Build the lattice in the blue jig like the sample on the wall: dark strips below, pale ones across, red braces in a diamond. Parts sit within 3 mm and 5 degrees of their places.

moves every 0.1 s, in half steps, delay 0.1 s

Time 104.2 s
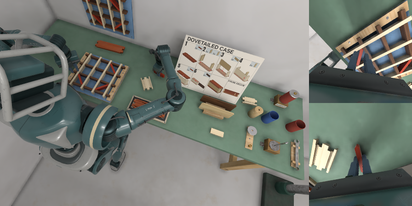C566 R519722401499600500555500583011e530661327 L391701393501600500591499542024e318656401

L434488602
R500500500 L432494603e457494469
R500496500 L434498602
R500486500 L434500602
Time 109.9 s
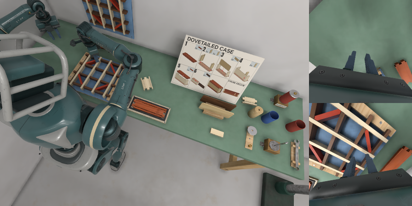C566 R424702411499600500459499591030e484651366 L354698448500600500591500542028e305655393

R611494448
R611498448
R611502448
R611502448
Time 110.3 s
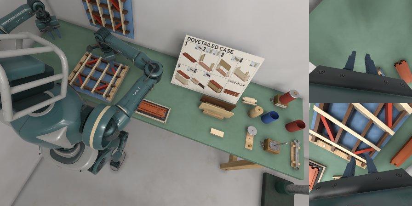C566 R451699399499600500459499591030e512651350 L354698448500600500591500542028e305655393

R611502448
R611502448
R607502449
R597500455
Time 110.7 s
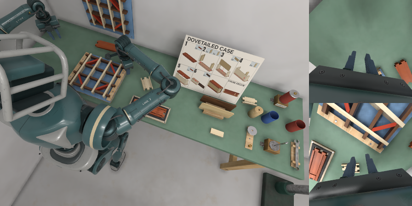C566 R472700388499600500459499591030e525653335 L354698448500600500591500542028e305655393

R584500462
R562500472
R538500482
R518500491
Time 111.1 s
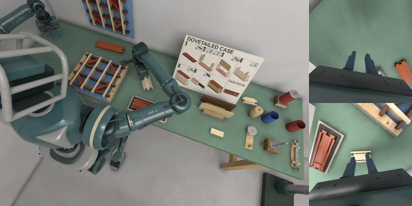C566 R492699379499600500459500591030e534654317 L354698448500600500591500542028e305655393

hold
hold
hold
hold
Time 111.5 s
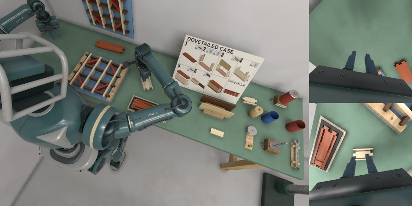C566 R493700379499600500458500591030e534654317 L354698448500600500591500542028e305655393

R500500500
hold
hold
hold
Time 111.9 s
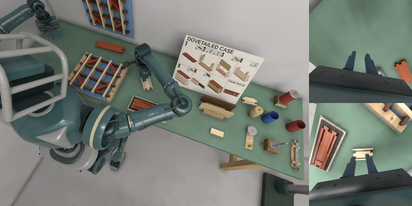C566 R493700379499600499458500591030e534654317 L354698448500600500591500542028e305655393

hold
hold
hold
hold
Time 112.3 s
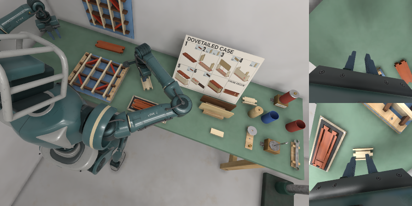C566 R493700379499600499458500591030e534654317 L354698448500600500591500542028e305655393

done
